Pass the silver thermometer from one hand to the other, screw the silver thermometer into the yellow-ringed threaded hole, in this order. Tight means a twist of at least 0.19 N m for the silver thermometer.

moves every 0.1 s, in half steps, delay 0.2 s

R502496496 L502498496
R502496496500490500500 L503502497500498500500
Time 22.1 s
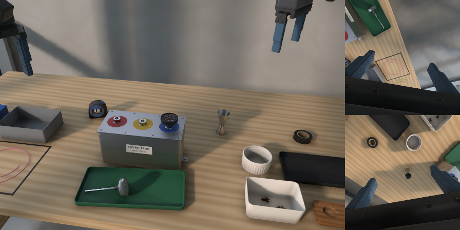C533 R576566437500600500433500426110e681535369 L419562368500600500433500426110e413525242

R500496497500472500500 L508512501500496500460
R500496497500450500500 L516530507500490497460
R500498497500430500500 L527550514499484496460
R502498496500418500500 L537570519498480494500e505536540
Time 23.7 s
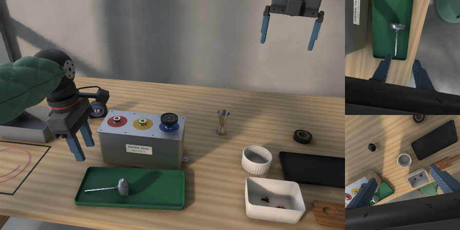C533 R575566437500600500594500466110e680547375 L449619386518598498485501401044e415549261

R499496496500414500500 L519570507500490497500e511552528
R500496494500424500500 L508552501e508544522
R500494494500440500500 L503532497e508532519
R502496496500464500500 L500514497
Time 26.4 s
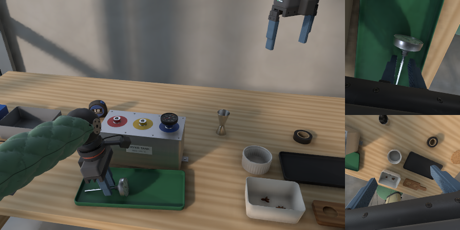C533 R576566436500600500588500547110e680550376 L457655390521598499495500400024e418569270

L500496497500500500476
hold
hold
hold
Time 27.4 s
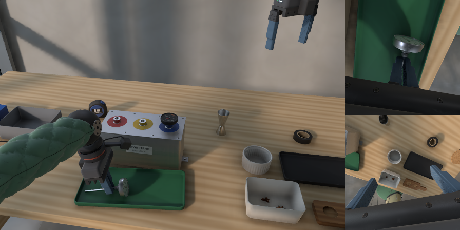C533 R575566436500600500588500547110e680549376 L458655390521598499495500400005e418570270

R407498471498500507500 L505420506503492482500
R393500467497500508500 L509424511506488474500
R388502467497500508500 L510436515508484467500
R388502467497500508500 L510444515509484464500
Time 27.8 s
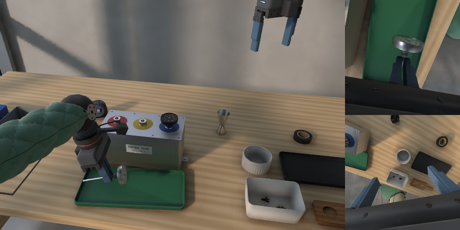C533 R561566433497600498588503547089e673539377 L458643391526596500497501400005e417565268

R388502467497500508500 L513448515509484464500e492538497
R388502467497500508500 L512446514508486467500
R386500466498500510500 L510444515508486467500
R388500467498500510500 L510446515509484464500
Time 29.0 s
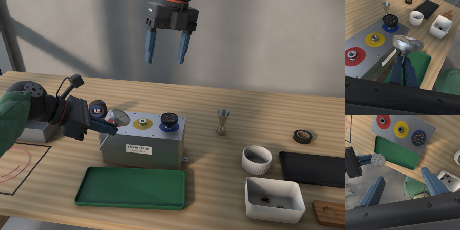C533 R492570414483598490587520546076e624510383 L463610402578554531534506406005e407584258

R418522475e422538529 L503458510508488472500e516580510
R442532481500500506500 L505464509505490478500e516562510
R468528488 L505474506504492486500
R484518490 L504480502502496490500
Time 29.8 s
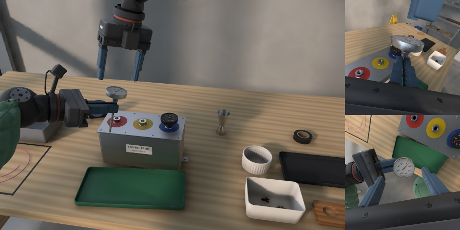C533 R467578407477597488585526546076e604513387 L465597406586526545546500411005e408603257

L500496497
hold
R502496499
R502496499 L502494496
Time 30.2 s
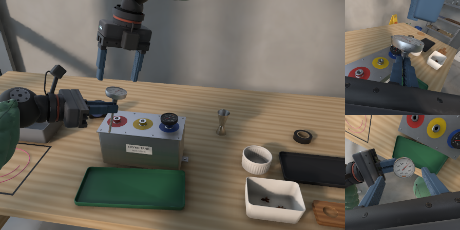C533 R466578407477597488585526546076e604513387 L464597406586526545546500411005e408603257

hold
L500494497
hold
hold
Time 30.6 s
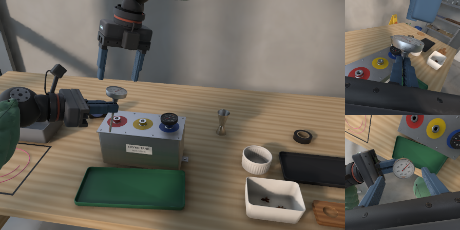C533 R467578407477597488585526546076e604513387 L465596406586526545546500411005e408603257

R499504496
R498514494
R495528494
R492536494
R492540494
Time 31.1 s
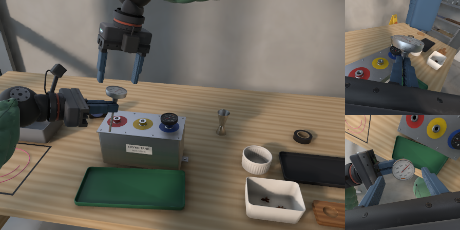C533 R466580407477597488585526546076e604513387 L465596406586526545546500411005e408603257

R494538492497500500500
R494528492
R496518493500500500500
hold
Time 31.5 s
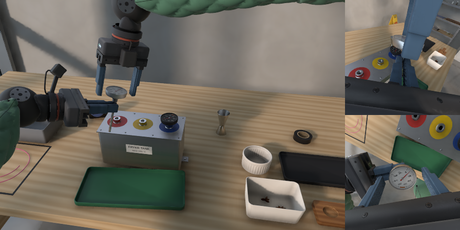C533 R465589406477596487585526545076e602516389 L464596406586526545546500411005e408603257

hold
R502496499
R502498499500500500460
R500498497500500500460
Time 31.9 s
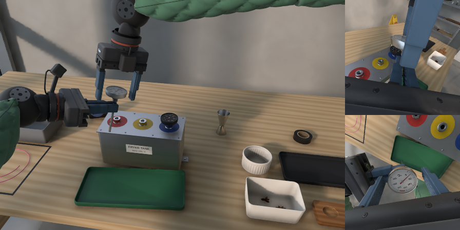C533 R464591406477597487585526545076e601517389 L465596406586526545546500411005e408603257

R499496496500500500460
R500496497500500500460
R500496497500500500490
R500496497500500500490
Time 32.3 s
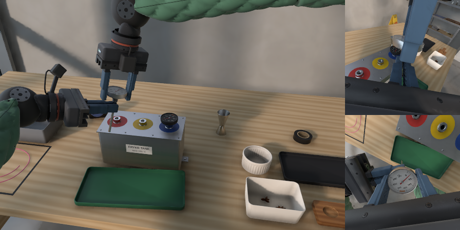C533 R464591406477596487585526545052e601517390 L464596406586526545546500411005e408603257

R500496497500500500490
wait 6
R499496496
hold
hold
R499496496 L502496496500500500525
hold
hold
hold
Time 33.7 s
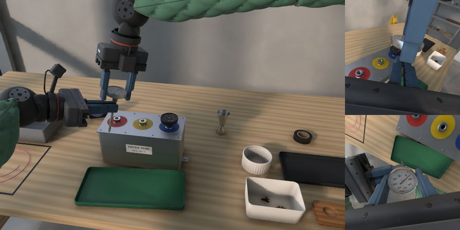C533 R464591406477597487585526545052e601517390 L464596406586526545546499411017e408603257

L496496495
L491494492
R504496502502500499500 L477490485
R508496509503500497500 L462484477
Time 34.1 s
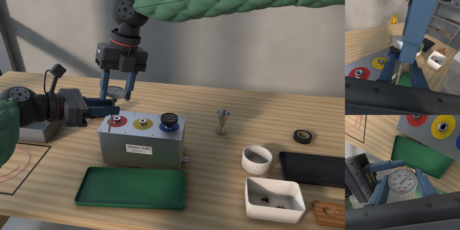C533 R464591406477596487585526545052e601517390 L464596406586526545546500411030e408603257

R516496528506500492500 L448480470
R527496548508500485500 L442478466e489496481
R539498567510500481500 L442478466e489494481
R545500580512500480500 L450482469e492496488
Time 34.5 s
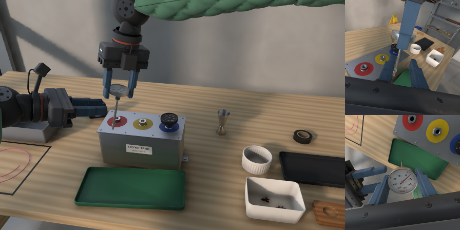C533 R466591410481598490586522546052e601517389 L456594402586526545546500411030e406602253

R543506579513500478500 L465486477
R537518565511500482500 L476490484
R525520542510500487500 L489492491
R516516525 L495496494
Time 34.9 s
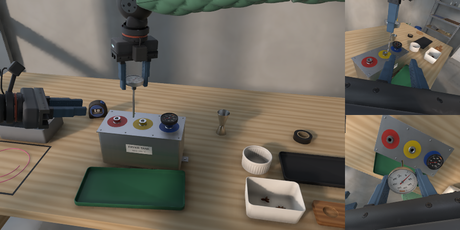C533 R475592426495600497588506547052e599516389 L446591397586526545547500411030e402600247

R509506511503500495500
hold
hold
hold
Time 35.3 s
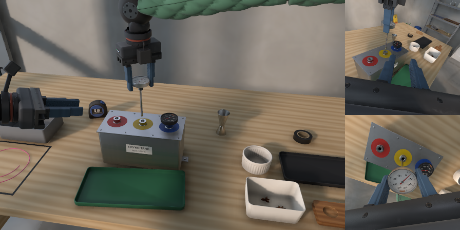C533 R478596431500600500588500547052e597517389 L445591396586526545546500411030e402600247

R502504499
R503514500
R504522499
R503522497
R500528497
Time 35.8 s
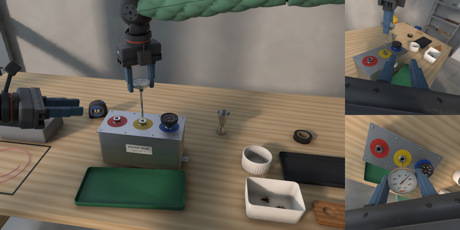C533 R478598432500600500588500547052e596517390 L445591396586526545546500411030e402600247

R500536497e472522511
R500552497e471526512
R499562496e468532514
R499564496e469536516
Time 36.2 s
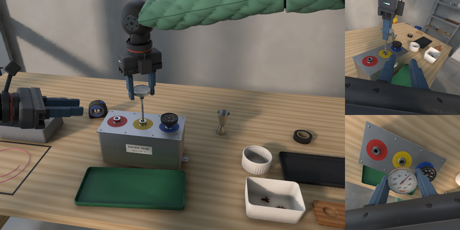C533 R478605432500600500588500547052e596519391 L445591396586526545546500411030e402600247

R499554498e470534515
R500540497e474528512
R500522497
R502508496
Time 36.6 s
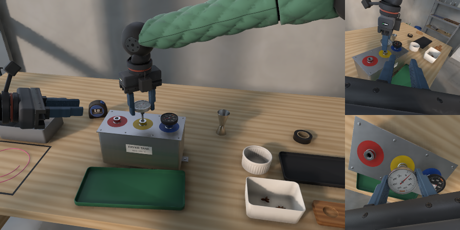C533 R478618432500600500588500547052e594524393 L445591396586526545546499411030e402600247

hold
hold
hold
hold
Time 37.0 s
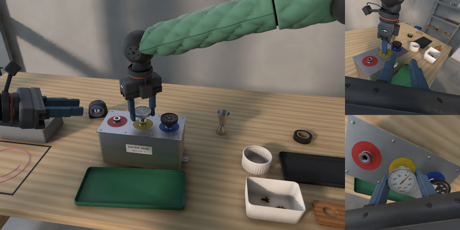C533 R478622432500600500588500547052e593525393 L445591396586526545546500411030e402600247

R500498497498500501500
R500500497
R500502497
R500502497
R500502497
R500502497
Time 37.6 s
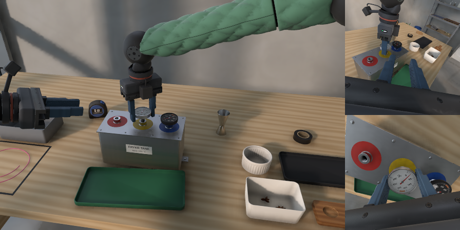C533 R478622432500600499588501547052e593526394 L445591396586526545546500411030e402600247

R500502497
R500496497
hold
hold
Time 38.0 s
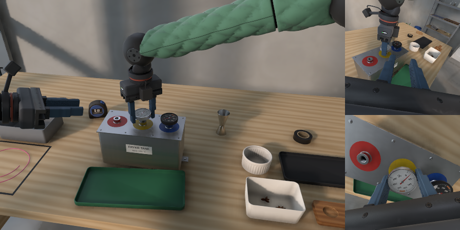C533 R478623432500600499588500547052e593526394 L445591396586526545546500411030e402600247

hold
hold
hold
R500496497500536500500
R500498497500572500500
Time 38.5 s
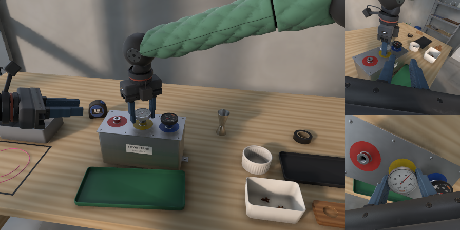C533 R478623432500600499588501547052e593526394 L445591396586526545546500411030e402600247

R499498498500600500500
R500498497500612500500e454476484
R500498497500616500500
R500498497499618498500
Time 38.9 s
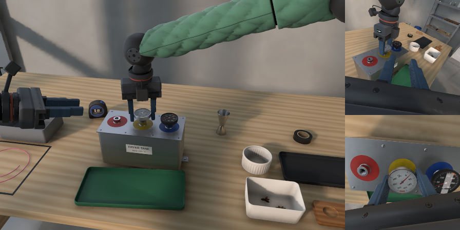C533 R478623432500600499599501516052e591523392 L445591396586526545546500411030e402600247

R500498497499620498500e448474479
R500498497499618498500
R500498497499620498500e456492488
R500498497499616498500e472510501
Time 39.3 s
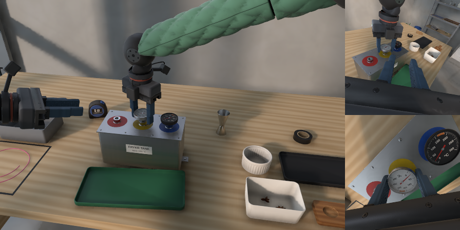C533 R478623432499600500573501431052e586514387 L445591396586526545546500411030e402600247

R502498499499616498500e478518508
R500498497499618498500e479520510
R500498497497618500500e479522510
R500498497497616500500e478520508
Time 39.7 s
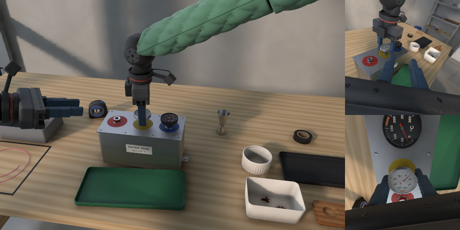C533 R478623432499600501497501400052e583511384 L445591396586526545546500411030e402600247

R500498497497620500500e481522511
R500498497497618500500e483522511
R500498497498616501500e483522511
R500498497498612501500e483522511
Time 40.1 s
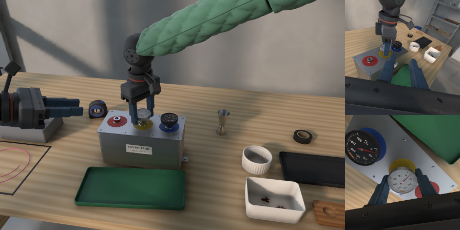C533 R478624432500600501423501436052e583510384 L445591396586526545546500411030e402600247

R500498497498588501500e485522510
R499498496498558501500
R499498496500542503500e485520510
R499498496500538503500
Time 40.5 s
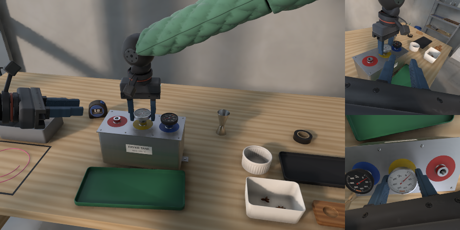C533 R478624432501600500400501506052e582511384 L445591396586526545546500411030e402600247

R500498497500538503500e486522512
R500498497500540503500e486522512
R500498497500566503500e486522512
R500498497500596503500e485520510
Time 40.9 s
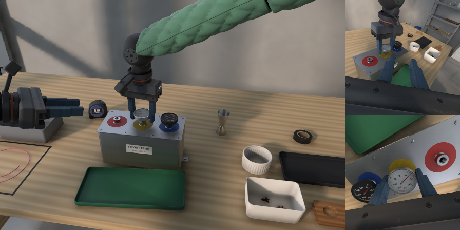C533 R478624432501600500406501534052e582510384 L445591396586526545546500411030e402600247

R500498497500614503500e485520510
R500498497500614503500e486522512
R500498497501600502500e497534521
R500498497501578502513e508548530
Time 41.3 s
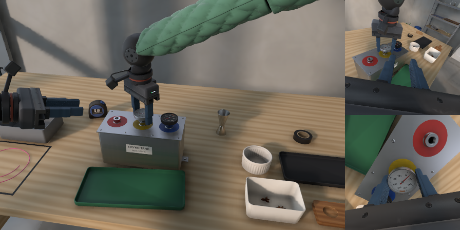C533 R478624432501600500442501581052e582511384 L445591396586526545546500411030e402600247

R500498497501546502500e502544527
R499498498501516502500
R499496496501466502500
R499494496501422502500
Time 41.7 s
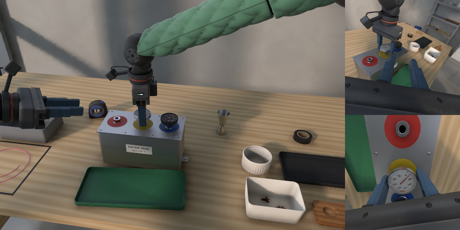C533 R478624432500600499494501600065e586515388 L445591396586526545546500411030e402600247

R500496497500394500500
R502496499500388500500
R502496499500386500500
R502496496501382502500
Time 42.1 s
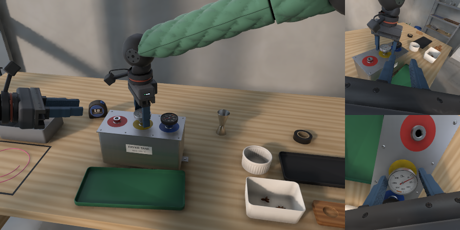C533 R477624432500600500451500587065e589520391 L445591396586526545546500411030e402600247

R499496496501382502500
R500496497500380500500
R500496497500382500500
R500498497500382500500
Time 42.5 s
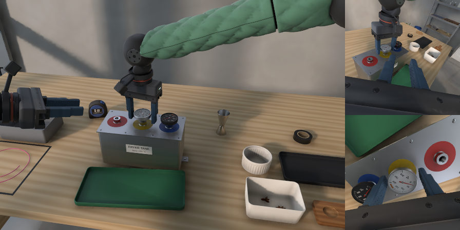C533 R478624432499600500403499523065e594527395 L445591396586526545546500411030e402600247

R502496499500384500500
R500496497502384499500e490544516
R500496497501382502500
R502498496501382502500
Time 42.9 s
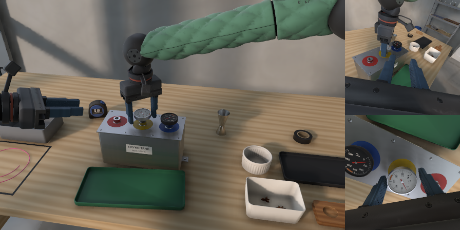C533 R478624432500600499418499443065e596533397 L445591396586526545546500411030e402600247

R500496497501384502500
R502496496502382499500
R500496497502380499500e485534510
R500496497500382500500
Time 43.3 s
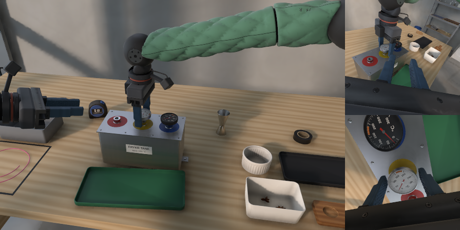C533 R478624432499600500486500401065e599539400 L445591396586526545546500411030e402600247

R500498497500382500500
R500496497501384502500
R500496497501382502500e487530509
R500496497500382500500
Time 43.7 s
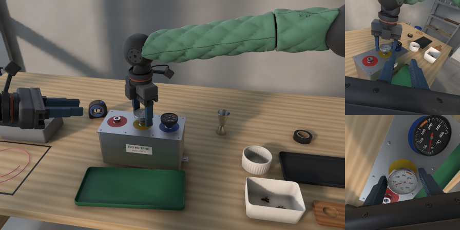C533 R478624432500600499564500424065e599544401 L445591396586526545546500411030e402600247

R500498497502384499500
R500496497501382502500
R502496496501384502500
R502496496500386500500
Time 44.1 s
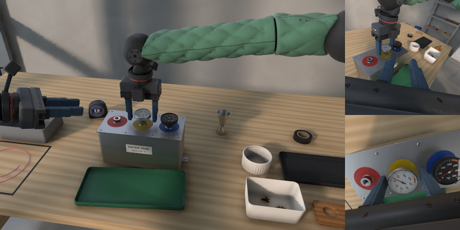C533 R478624432500600499599500487065e600547402 L445591396586526545546500411030e402600247

R499496496500390500500e472482495 L502496496
R500496497500402500460e467462489
R499492498501436502460
R500496497501474502460
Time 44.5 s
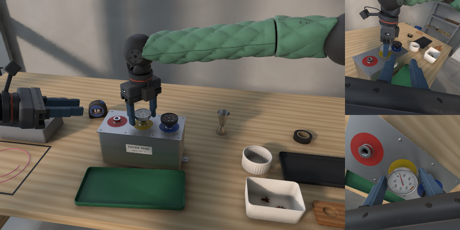C533 R478624432500600499571501570065e600547402 L445591396586526545546500411030e402600247

R502496499500496500490
R500496497500500500490
R500496497500502500490
hold
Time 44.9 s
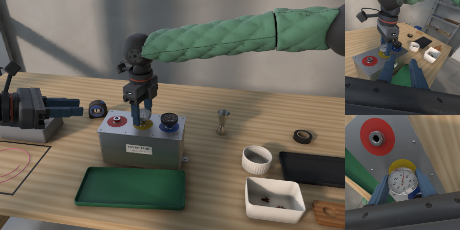C533 R478624432500600499548501588052e599543401 L445591396586526545546500411030e402600247

hold
hold
R500496497500538500500
R500498497500578500500e468474490
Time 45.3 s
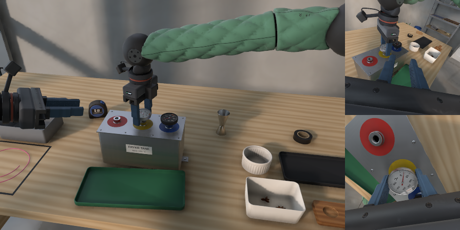C533 R478624432500600499548501587052e599543401 L445591396586526545546500411030e402600247

R500498497500604500500e462454483
R500498497500614500500
R500498497500618500500
R500496497500618500500
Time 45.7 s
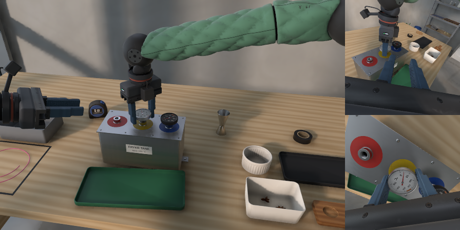C533 R478624432500600500587501549052e597537399 L446591396586526545546500411030e402600247

R500496497500610500500
R500496497500606500500e471496496
R500498497500608500500
R500498497500614500500
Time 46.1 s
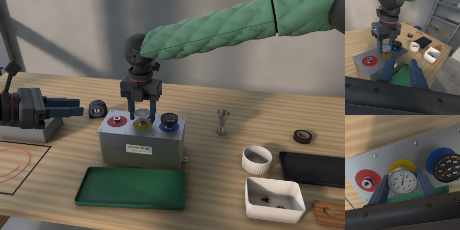C533 R478624432500600500596500471052e595530396 L445591396586526545546500411030e402600247

R500498497500616500500
R500498497498616501500
R500498497498616501500
R500498497497616500500
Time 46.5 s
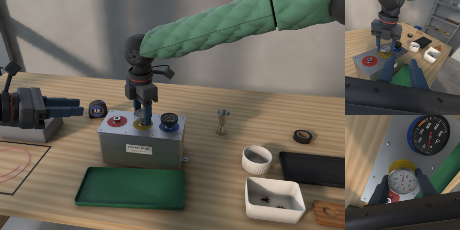C533 R478624432500600500545500411052e592525393 L445591396586526545546500411030e402600247

R500498497497618500500e450474482
R497498497497616500500
R497498497498618501500
R499498498498620501500e458492488
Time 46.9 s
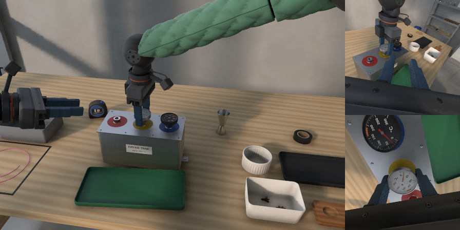C533 R478624432500600500465500406052e587517389 L445591396586526545546500411030e402600247

R500498497498618501500e472506498
R500498497498616501500e481516506
R500498497498618501500e482520510
R499498498498618501500e482520510
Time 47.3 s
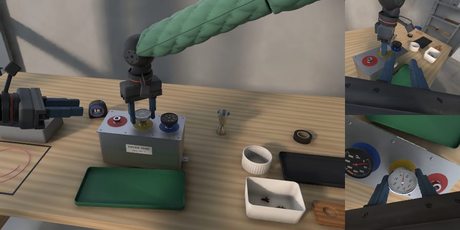C533 R478624432500600501407500464052e583511384 L445591396586526545546500411030e402600247

R499498498498616501500e483522511
R499498498500616503500e486522512
R499498498500618503500e486522512
R500498497500618503500e485520510
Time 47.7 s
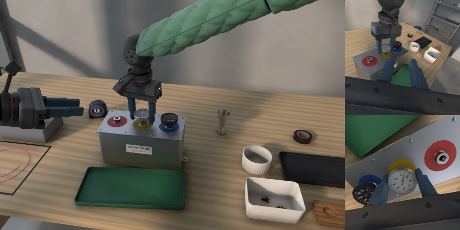C533 R478624432501600500411501545052e582511384 L445591396586526545546500411030e402600247

R500498497500608503500e497534521
R500498497501592502512e513554534
R502498499501560502500e510554533
R500498497501528502500
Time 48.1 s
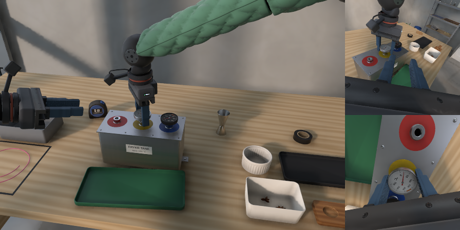C533 R478624432500600500470501595052e583512385 L445591396586526545546500411030e402600247

R499498496501478502500
R499494496501430502500
R500496497500398500500
R502496499500386500500
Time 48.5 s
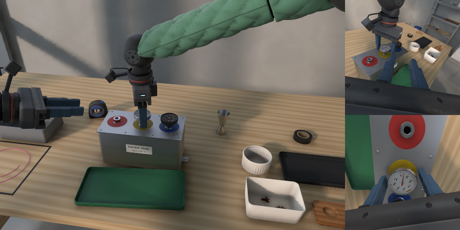C533 R477624432500600500476500597064e587517389 L446591396586526545546500411030e402600247

R500496497500382500500
R502496499500382500500
R500496497500384500500
R500496497500382500500
